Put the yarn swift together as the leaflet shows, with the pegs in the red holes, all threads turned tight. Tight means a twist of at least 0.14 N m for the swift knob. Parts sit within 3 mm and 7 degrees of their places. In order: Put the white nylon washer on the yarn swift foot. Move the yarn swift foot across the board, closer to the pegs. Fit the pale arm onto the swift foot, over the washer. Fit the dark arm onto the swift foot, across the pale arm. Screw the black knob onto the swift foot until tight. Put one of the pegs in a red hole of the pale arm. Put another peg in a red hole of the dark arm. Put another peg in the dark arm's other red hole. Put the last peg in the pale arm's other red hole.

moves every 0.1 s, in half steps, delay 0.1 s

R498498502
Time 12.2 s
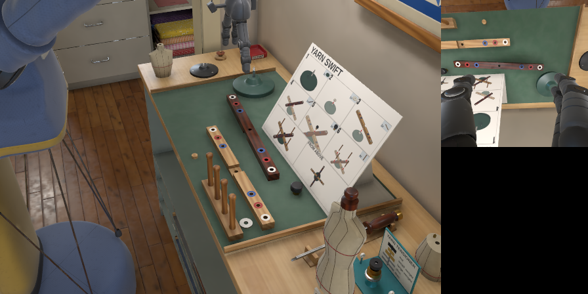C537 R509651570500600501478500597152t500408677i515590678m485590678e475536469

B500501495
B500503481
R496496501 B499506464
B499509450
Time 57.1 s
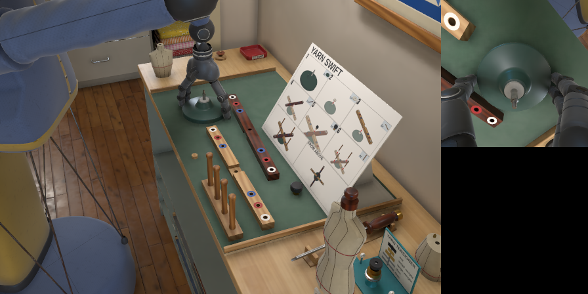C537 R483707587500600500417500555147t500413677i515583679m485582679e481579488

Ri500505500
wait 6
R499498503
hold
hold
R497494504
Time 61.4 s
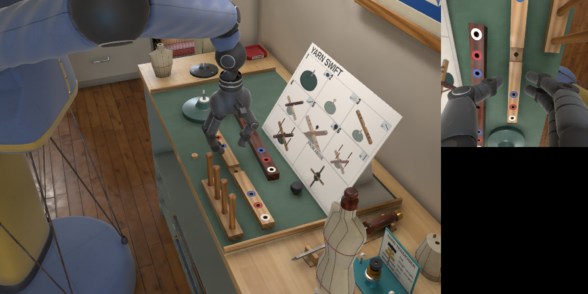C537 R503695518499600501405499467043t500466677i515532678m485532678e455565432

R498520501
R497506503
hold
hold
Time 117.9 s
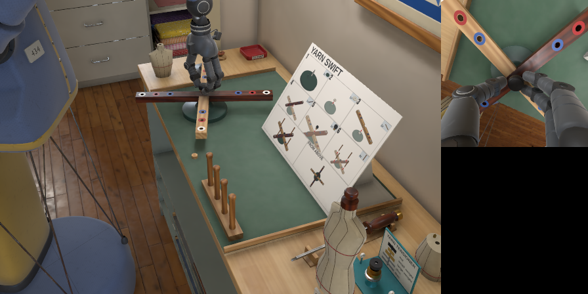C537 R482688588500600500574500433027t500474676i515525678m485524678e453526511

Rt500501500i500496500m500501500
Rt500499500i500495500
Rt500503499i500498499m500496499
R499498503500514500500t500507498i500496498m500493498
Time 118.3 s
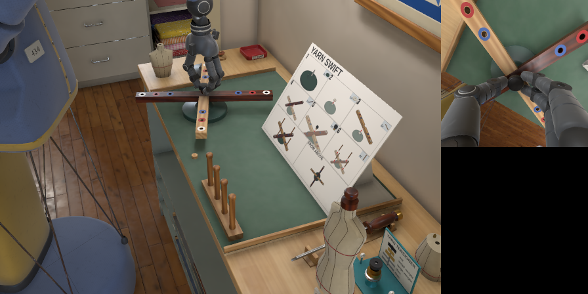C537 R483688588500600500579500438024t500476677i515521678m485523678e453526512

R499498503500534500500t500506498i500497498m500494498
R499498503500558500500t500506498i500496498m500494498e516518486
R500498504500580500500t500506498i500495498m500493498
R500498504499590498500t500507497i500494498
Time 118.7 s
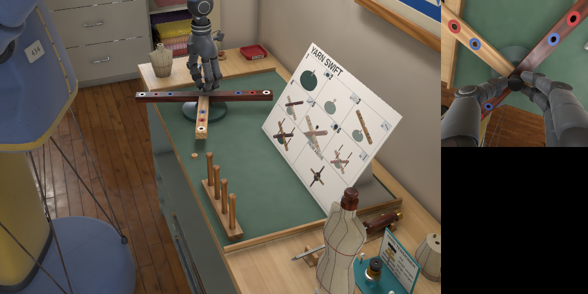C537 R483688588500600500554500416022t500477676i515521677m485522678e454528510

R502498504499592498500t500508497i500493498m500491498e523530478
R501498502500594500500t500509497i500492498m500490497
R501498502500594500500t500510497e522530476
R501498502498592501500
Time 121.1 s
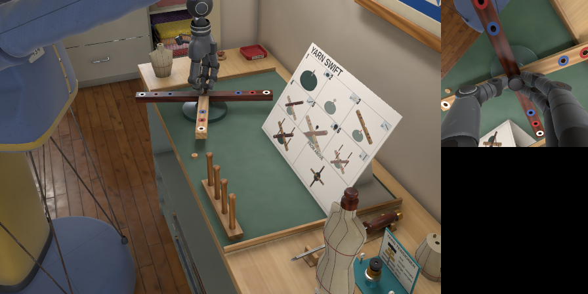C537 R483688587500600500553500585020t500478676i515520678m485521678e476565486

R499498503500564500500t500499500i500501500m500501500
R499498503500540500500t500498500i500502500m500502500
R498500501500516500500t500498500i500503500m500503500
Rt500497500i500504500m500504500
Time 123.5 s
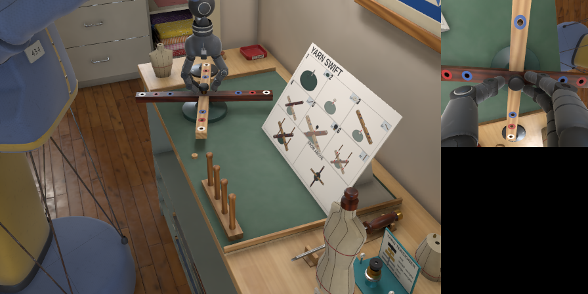C537 R484688587500600500400500501037t500470676i515529678m485529678e468547494

R497498504500406500500e486474518
R497498504500406500500
R497496504500408500500e484474518
R497498504500408500500
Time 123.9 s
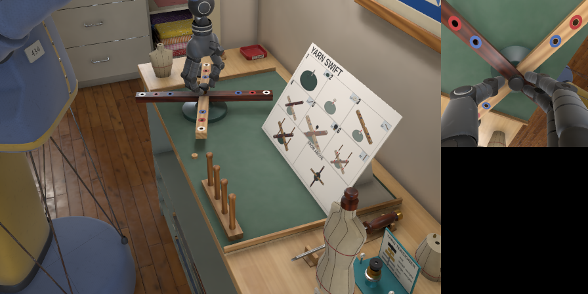C537 R483688588500600500430500429037t500470676i515529678m485529678e464541499

R497498504503406501500e481474522
R496498502501408502500
R496496502500408500500
R495498503500406500500
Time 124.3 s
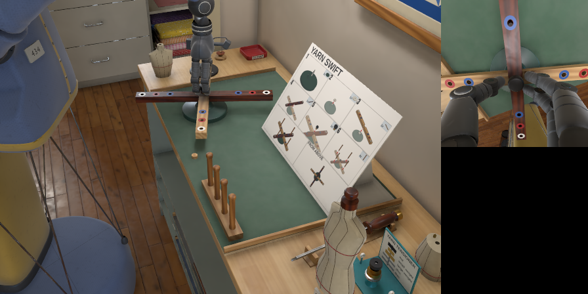C537 R483688588499600500484500401037t500470676i515529678m485529678e460535504

R496498502500406500500t500505500i500496500m500495500e481476522
R496498502502406499500
R496498502502418499500t500505500i500496500m500495500e481480522
R496498500500434500500t500505500i500496500m500495500
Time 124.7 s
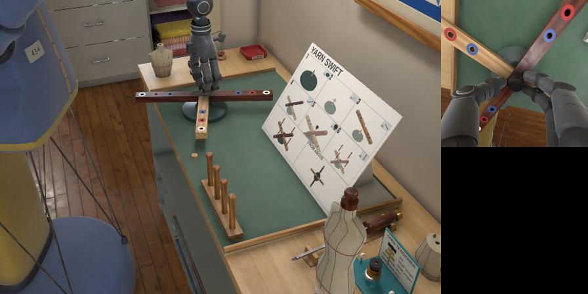C537 R483688588500600500559500419029t500474676i515526678m485525678e455529509

R498498501500458500500t500505500i500496500m500495500
R498498501500482500500t500505500i500496500m500499500
R499498503t500499500i500496500m500501500
Rt500501499i500500501m500498499
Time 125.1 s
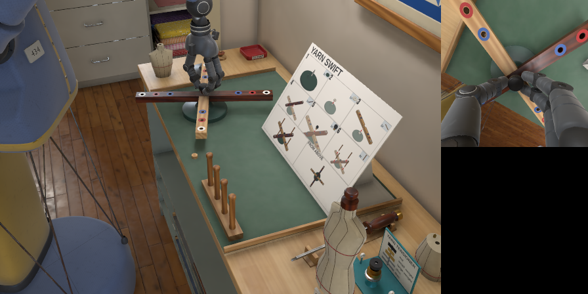C537 R482688588500600500578500438023t500477677i515523678m485523679e453526512

Rt500509496i500495498m500492497
R499498503500514500500t500516494i500491496m500487496
R499498503500538500500t500516494i500489496m500487496
R499498503500562500500m500487496e517518485
R501498502500582500500t500516495m500486496
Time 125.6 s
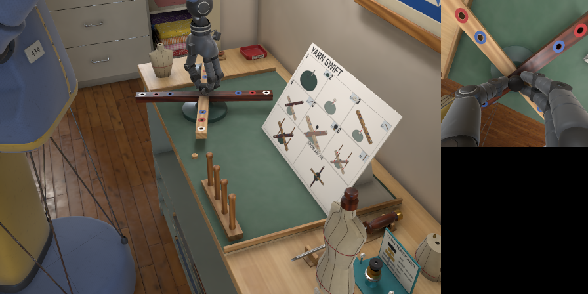C537 R483688588500600500573500432021t500478676i515521677m485522678e454528510

R501498502500590500500t500518493i500489496m500484495
R499498503500592500500t500520492i500487495m500483494e522530476
R501498502498592501500i500486495m500482494
R501498502498594501500
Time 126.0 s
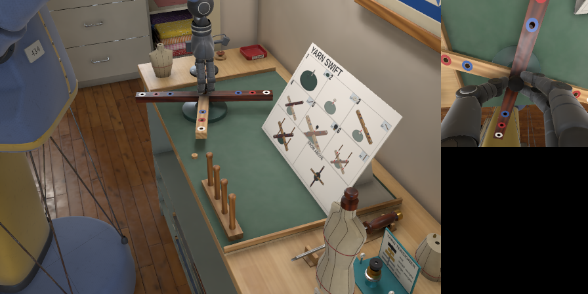C537 R483688588500600500511501401020t500479676i515521677m485522678e458533505

R499498503499594498500e522532476
R499498503499594498500
R499498503500594500500e519530480
R499498503500594500500
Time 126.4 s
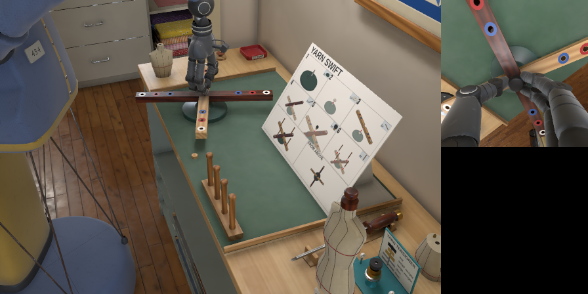C537 R484688588500600500443500418019t500479676i515520677m485522678e463539500

R499498503498594501500
R498498501498594501500e518532483
R498498501499592498500
R499498503499594498500
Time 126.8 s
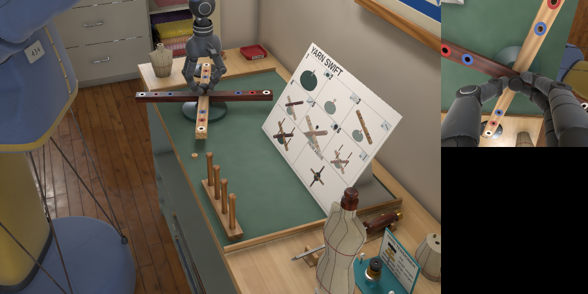C537 R484688587499600500403499474019t500479676i515520677m485522678e467545495

R499498503500594500500e517530483
R498498501500592500500
R497498504500592500500
R499498503498592501500e515530489
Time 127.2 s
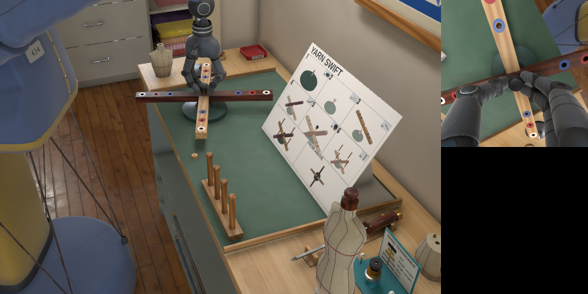C537 R484688587500600501410500544019t500479676i515520677m485522678e470552491

R497498504497592499500
R497498504499594498500e513528490
R497498504500594500500
R499498503500592500500e512530488
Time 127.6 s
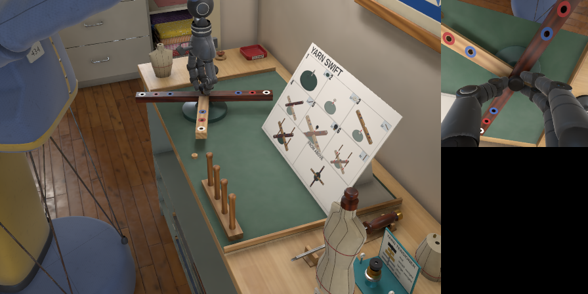C537 R483688587500600500452500588019t500479676i515520677m485521678e473557488

R499498503500584500500
R499498503499572498500
R499498503497558499500e506516499
R499498503498546501500
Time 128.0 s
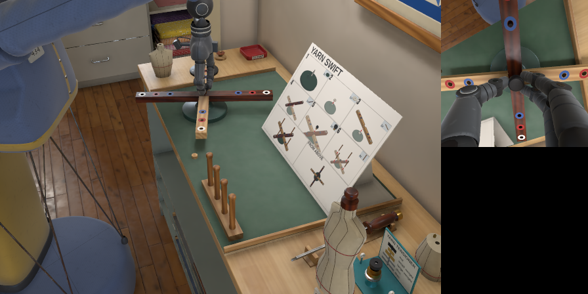C537 R483688587500600500522499598019t500479676i515520677m485521678e475563486

R499498503500534500500
R501498502500524500500
R501498502500516500500
hold
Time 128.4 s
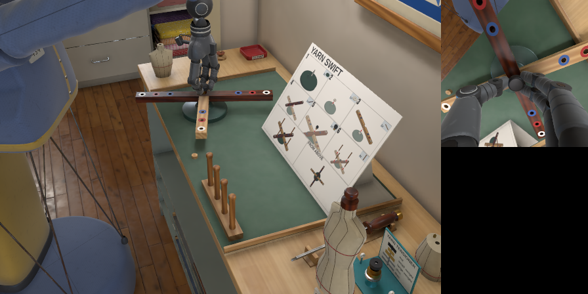C537 R483688587500600500548500588019t500479676i515520677m485521678e476566485

hold
R501498502500510500500e499498503
R499498503500520500500
R499498503499522498500
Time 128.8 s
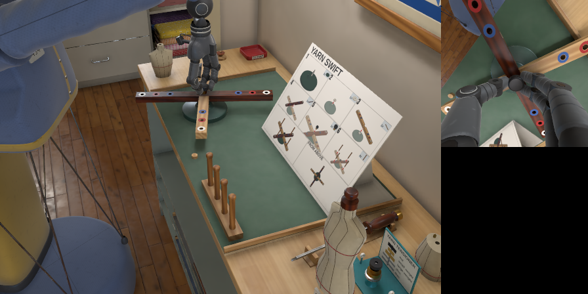C537 R482688587500600500552500586019t500479676i515520677m485521678e476566485

R501498502497522499500
R501498502498514501500
hold
hold
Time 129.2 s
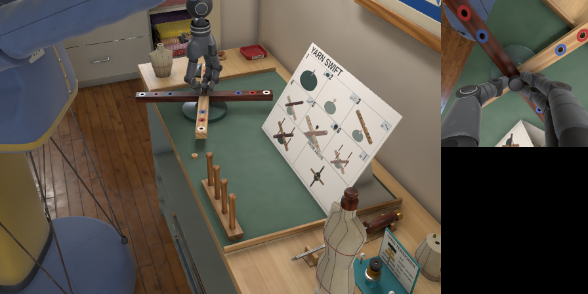C537 R482688587500600500565500576019t500479676i515520677m485521678e476566486

R498498501
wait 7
Rt500514495i500491497m500487496
Rt500504499i500497499m500496499
R501498502t500499500i500501500m500501500
Rt500498500i500502500m500502500
Rt500497500i500503500m500503500
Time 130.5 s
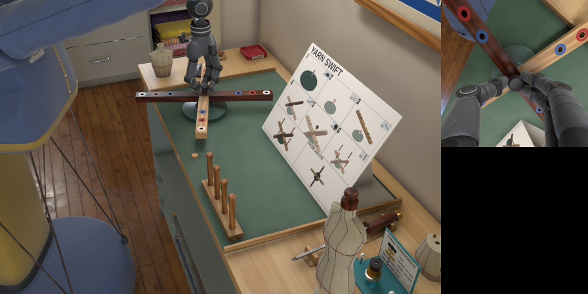C537 R482688587500600500565500576021t500477677i515521678m485522678e476566485

Rt500497500i500504500m500504500
Rt500497500
Ri500503500
Ri500501500
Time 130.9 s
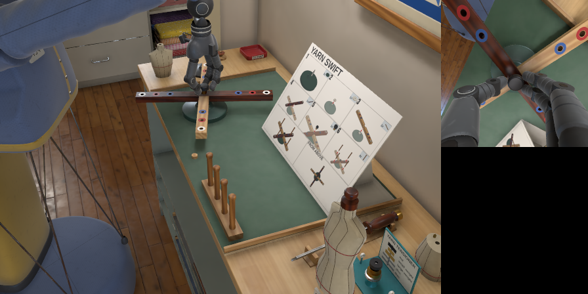C537 R483688587500600500565500576030t500473677i515525678m485526678e476566485

Rt500499500i500501500
Rt500499500
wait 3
R496480502t500498500i500502501m500502500
R497460499
R500450487i500502500
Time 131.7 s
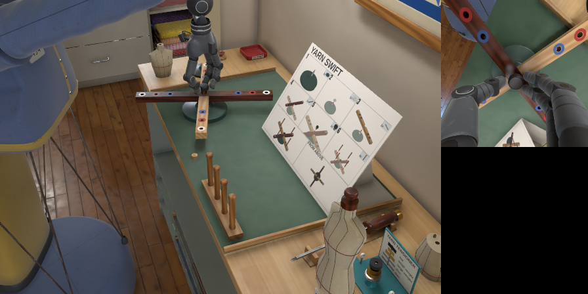C537 R483687587500600500565500576032t500472677i515527678m485527678e476566485

R502454471t500504500i500496500m500496500
R505466440t500506499i500495499m500495499e476474438
R507482415500498500500t500503500i500496500m500496500e459452426
R508488395500496500500t500506498i500495498m500495498e453456409
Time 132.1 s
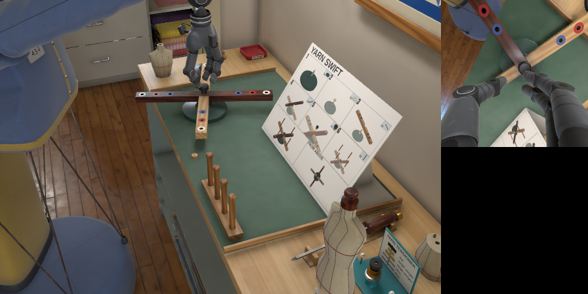C537 R484678577500600500565500576027t500474676i515525678m485525678e472560477

R509486386500496500500t500500501i500499500m500499500e456480397
R510488383e457498392
R510488383500498500500t500498501e453502394
R510488385500496500500e449504396
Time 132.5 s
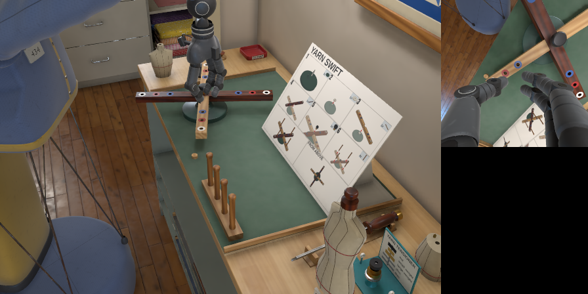C537 R486675551500600501563499578025t500475677i515523678m485523678e461553455

R510488383500496500500e445508396
R508488384500498500500e440512400
R508486384500498500500e434512401
R510488385503496501500e431518404
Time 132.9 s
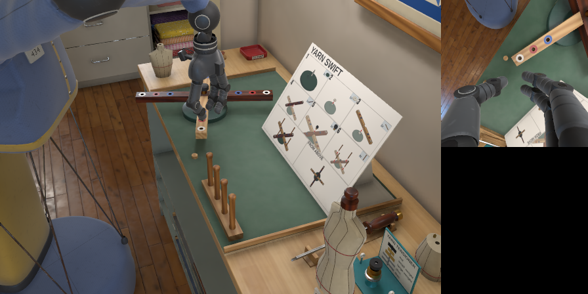C537 R488673525501600503561498579026t500475677i515523678m485523678e448554431

R511488387e431520409
R508490393502498499500e434520420
R505490407502498499500e439520431
R505494425502498499500e452518449
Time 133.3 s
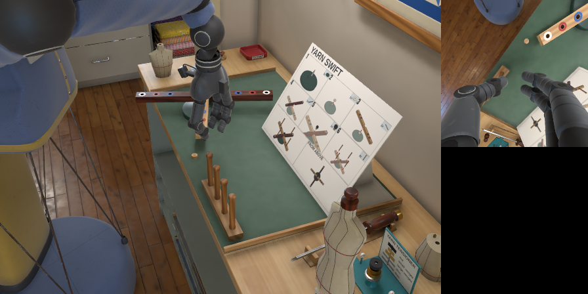C537 R490671500500600506559495581026t500475677i515523678m485523678e432558411

R504502447
R502514471
R501524488
R499518498
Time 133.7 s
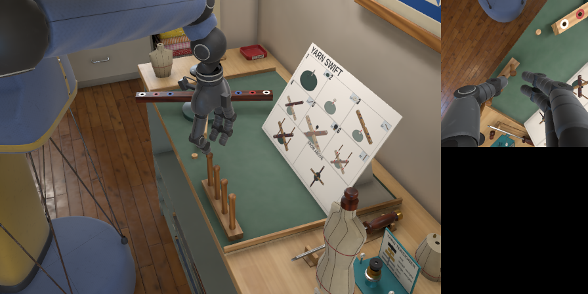C537 R491673490500600507558494581026t500475677i515523678m485523678e425562402

hold
hold
hold
R499498503
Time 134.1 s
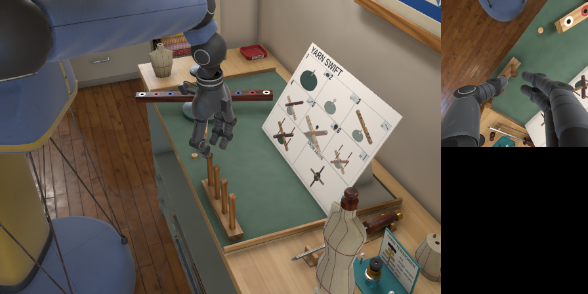C537 R491675489501600507558494581026t500475677i515523678m485523678e425563402

hold
hold
hold
R495516504
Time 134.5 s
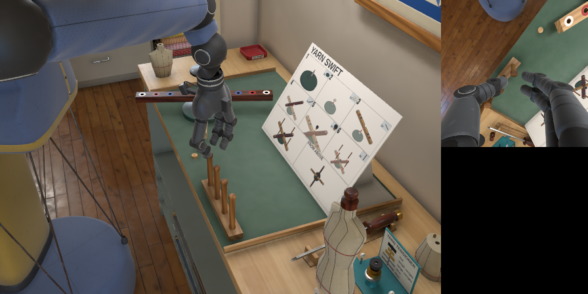C537 R491675489501600506558494581026t500475677i515523678m485523678e425563402

R495538504
R496556502e514530496
R498560501t500504500i500496500m500496500e517532499
R497546504t500503499i500498500m500498500e514530496
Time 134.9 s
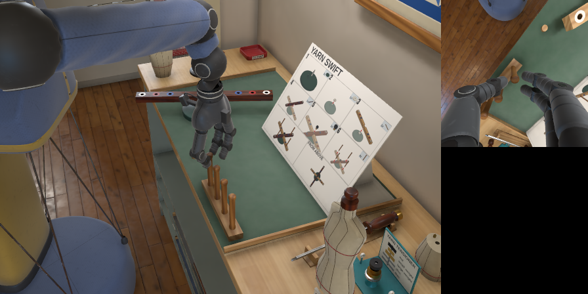C537 R491685490500600506558495581026t500475677i515523678m485523678e428567402

R497528504t500503500i500497500m500497500e506520495
Rt500503499
R496500502t500505499i500496499m500496499
Rt500501500i500499500m500499500
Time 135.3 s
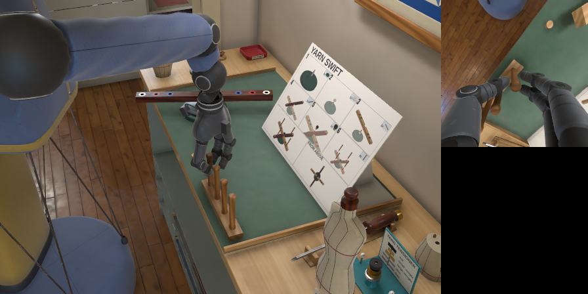C537 R491691490501600506558494581018t500479676i515520678m485520678e430570402

hold
Rt500502501i500497501m500497501
Rt500504500i500496500m500496500
R499498503500498500500i500495500m500495500
Rt500505500i500495500m500494500
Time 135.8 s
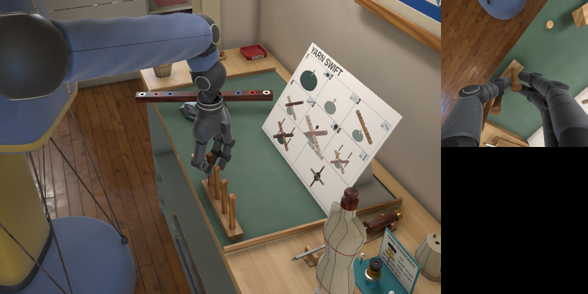C537 R491691490501600507558494581011t500483676i515516678m485516678e430570402

R499496503500500500500t500501500i500499500
Rt500499500m500495500
Rm500494500
Rt500503499i500497499m500499499
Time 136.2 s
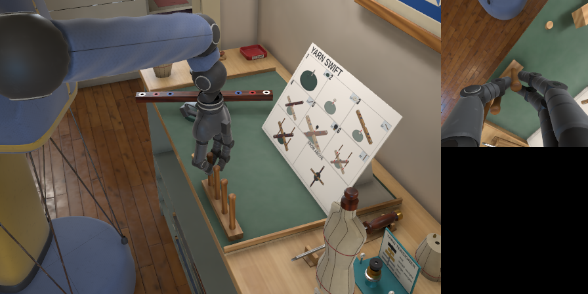C537 R491691490500600507558494581007t500483677i515516678m485511678e430570402

Rt500507498i500494498m500498498
Rt500510497i500492498m500497498
Ri500492497m500496498
Ri500491497
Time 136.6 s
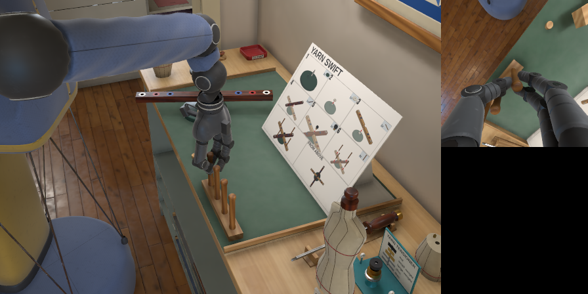C537 R491691490500600507558494581002t500487676i515515679m485507677e430570402

Ri500490496
R498498501
hold
hold
hold
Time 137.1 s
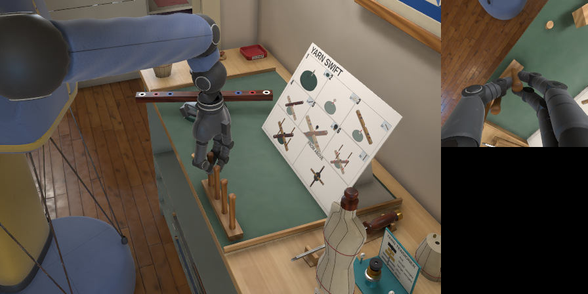C537 R491691490500600507558494581001t500487676i515515678m485505676e430570402

R497478504
R498456505
R497440512
R497434526e496466515
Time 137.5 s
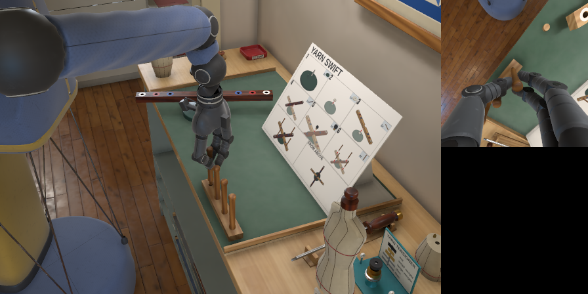C537 R491687490500600507558494581001t500487676i515515678m485505676e429569402

R496446553498500501500e519462535
R494458582496500502500e541466554
R493464605e553466570
R492464616496500500500e557466579
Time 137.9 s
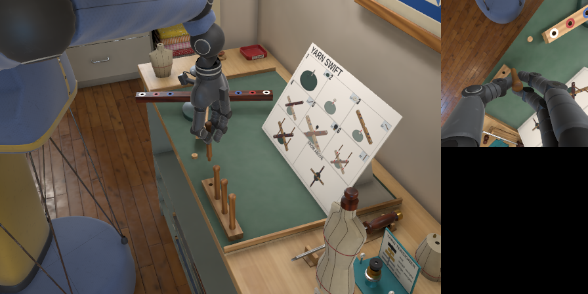C537 R490675501500600505558495581001t500487676i515515678m485505676e433560410

R490464621e558466586
R488466620498500501500e554468587
R489466620e549474587
R491470619500500500500e547478591
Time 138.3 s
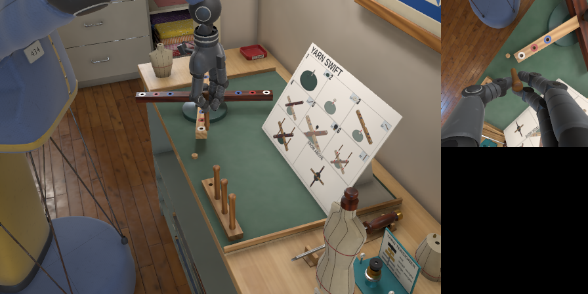C537 R488667530500600502558498581001t500487676i515515678m485505676e445551430

R491474619e543482592
R492476621e541486593
R493480622e539490592
R493482622504500500500e536496591
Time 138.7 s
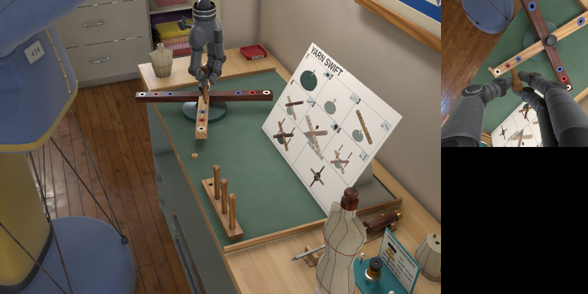C537 R487662556500600502558499581001t500487676i515515678m485505676e455546452

R493488622e534502588
R495490622506500499500e532506589
R495492622506500499500e529510586
R495494622506500499500e527512587
